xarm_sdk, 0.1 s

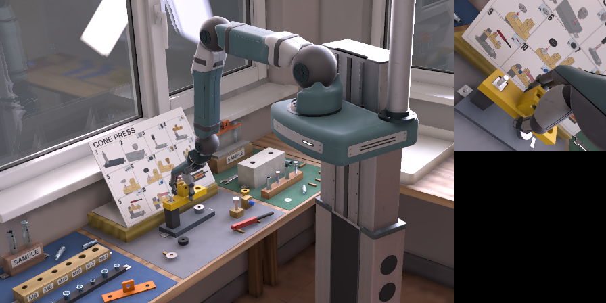R 227 -494 109, -3 -1 -100, 33 -94 0, 44, tips 15 16 125, 24 75 126, 7 76 126. Base. Camera 992 1265 1070, -43 -81 -39, -87 49 -5
arm.set_servo_cartesian([226.6, -494.0, 109.5, -179.8, 1.5, 19.1])
arm.set_gripper_position(392)
arm.move_thumb(15.2, 16.2, 124.6)
arm.move_index(23.9, 75.2, 125.7)
arm.move_middle(6.6, 75.7, 125.7)
base.move(0.0, 0.0, 0.0)

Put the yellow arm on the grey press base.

arm.set_servo_cartesian([226.4, -493.8, 109.4, -179.8, 1.5, 19.1])
arm.set_gripper_position(468)
arm.move_thumb(15.2, 12.8, 124.7)
arm.move_index(23.9, 80.1, 125.8)
arm.move_middle(6.6, 80.8, 125.7)
base.move(-0.1, 0.0, 0.0)
